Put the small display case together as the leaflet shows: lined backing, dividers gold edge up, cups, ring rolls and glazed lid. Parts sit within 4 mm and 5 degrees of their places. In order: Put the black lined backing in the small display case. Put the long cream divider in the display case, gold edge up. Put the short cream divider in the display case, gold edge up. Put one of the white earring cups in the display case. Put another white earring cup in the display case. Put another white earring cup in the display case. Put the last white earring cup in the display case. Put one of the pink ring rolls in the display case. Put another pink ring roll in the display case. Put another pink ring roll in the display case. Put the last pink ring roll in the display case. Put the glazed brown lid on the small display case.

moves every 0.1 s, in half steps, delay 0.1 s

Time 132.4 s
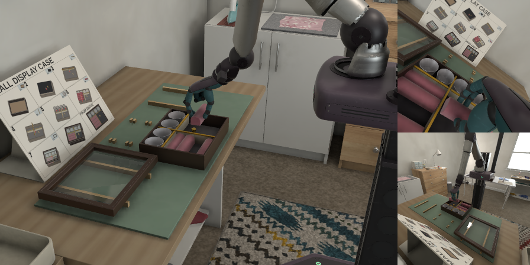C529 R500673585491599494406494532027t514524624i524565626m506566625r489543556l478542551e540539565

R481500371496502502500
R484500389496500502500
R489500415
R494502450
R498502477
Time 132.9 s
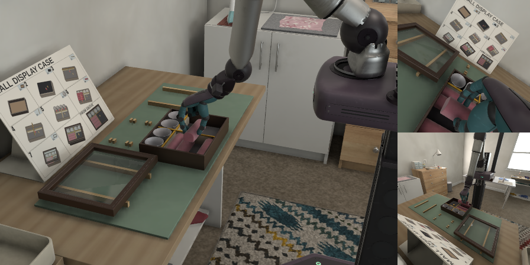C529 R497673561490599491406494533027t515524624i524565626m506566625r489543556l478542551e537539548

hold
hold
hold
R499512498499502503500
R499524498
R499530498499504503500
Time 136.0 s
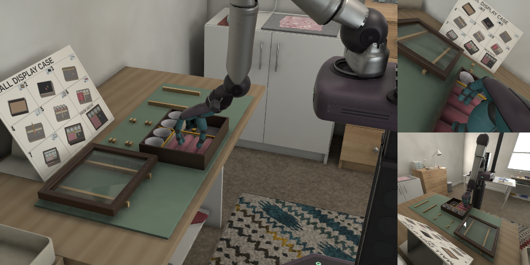C529 R494679557487599495407490535041t515517625i524573626m507573626r490542557l478541552e533545540

R427490412513502520500t500504500r500498507l501498504e509514380
R421500406514500522500m500499500r500499505l501498503
R420502402514500522500l501499503
R421502404514500522500r500500502
R420502402514500522500
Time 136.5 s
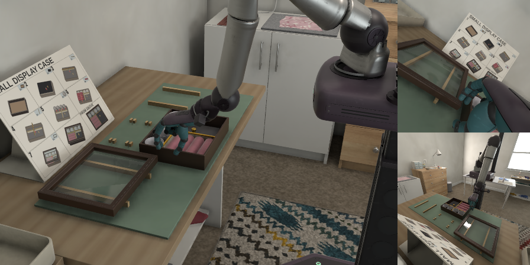C529 R476677539473596505410473534036t515521625i524573625m507572626r490540565l479538558e534552515

R421504404514500522500l500501501
R425506408514502522500
R442514427513500519500
R463522451511500515500l500500501
R483520477506500508500
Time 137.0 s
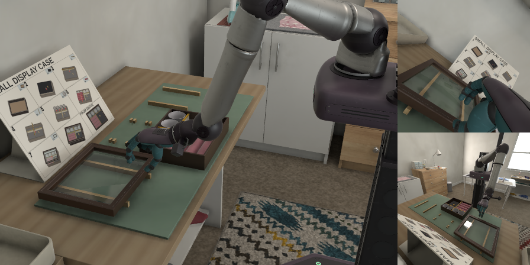C529 R459678521459590514415456530036t515521625i524573625m507572626r490540566l479539559e536564499

R495512489
hold
hold
hold
R502518499
R502536499
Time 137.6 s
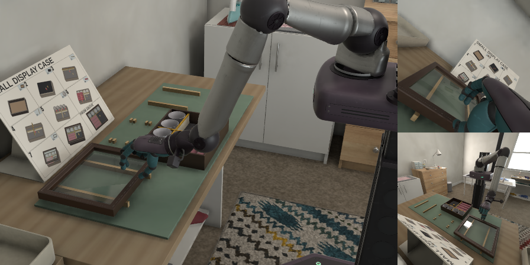C529 R458680519456589516416454529036t515521625i524573625m507572626r490540566l478539560e536567497

R503548501501500502500
R501546502
R503538501
R502530499
R502520499
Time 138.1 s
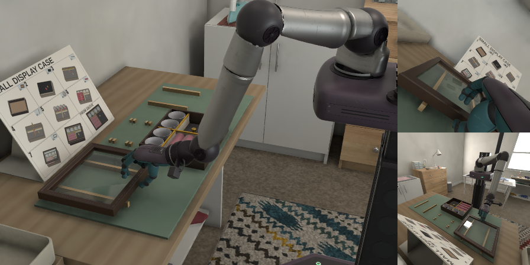C529 R458688519456588516417453529036t515521625i524573625m507572626r490540566l478539560e534576497

hold
hold
Rt500506500i500495500m500494500
hold
Ri500495500m500494500
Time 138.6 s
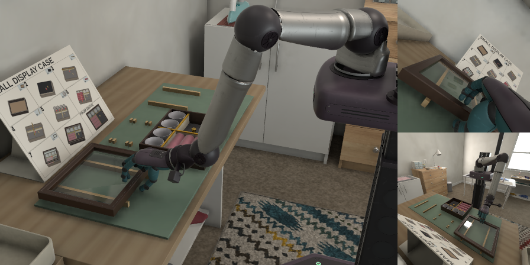C529 R458690519456588516417453529031t515524625i524571625m507569626r490540566l478539560e533577497

Rt500505500i500495500m500494499
Rt500505500i500495500m500493499
Rt500502500i500495500
Rt500500499i500495500m499494499
Ri500499500m499493499
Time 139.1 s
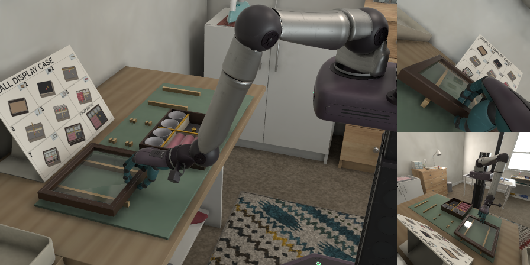C529 R458690519455588516417452529022t515526624i524563626m506564626r490540566l478539560e534576497

hold
Rt501507499i500496499m500497499
R504506498t502517496i499491497m500492496r500501498l501501498
Rt503526492i498486496m499488494r500500497
Rt503527490i497486495m499485493l501500497
Ri497485495r500500497l501500497
Rr500500497
Rl500500498
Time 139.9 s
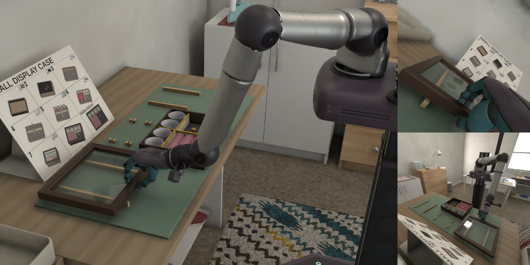C529 R458690519455588516417453529017t515530624i523562626m506563626r490540562l479540556e534576497

Rr500500497l500500498
hold
Rt502525491r500501497l500501498
hold
R502502499
R502486499r500501498l500501498
